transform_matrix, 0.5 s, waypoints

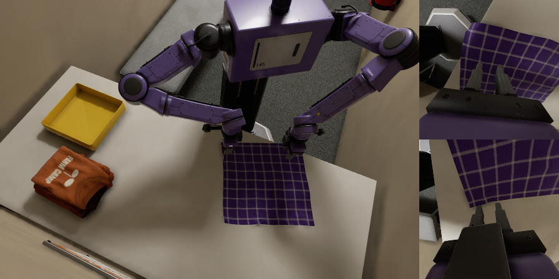R 314 -208 78, 0 0 -100, 98 -17 0, 28. L 381 28 78, -1 0 -100, 99 -17 -1, 30. Base. Camera 812 -414 1093, -47 12 -87, 21 98 2
right matrix: 0.173 0.985 -0.002 0.314 0.985 -0.173 0.004 -0.208 0.004 -0.003 -1.000 0.078; gripper: 0.028
left matrix: 0.172 0.985 -0.006 0.381 0.985 -0.172 -0.005 0.028 -0.006 -0.005 -1.000 0.078; gripper: 0.030
base: 0.000 0.000 0.000

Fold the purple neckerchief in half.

right matrix: 0.173 0.985 -0.002 0.351 0.985 -0.173 0.003 -0.259 0.002 -0.002 -1.000 0.103; gripper: 0.035
left matrix: 0.172 0.985 -0.002 0.478 0.985 -0.172 0.001 0.097 0.000 -0.002 -1.000 0.103; gripper: 0.033
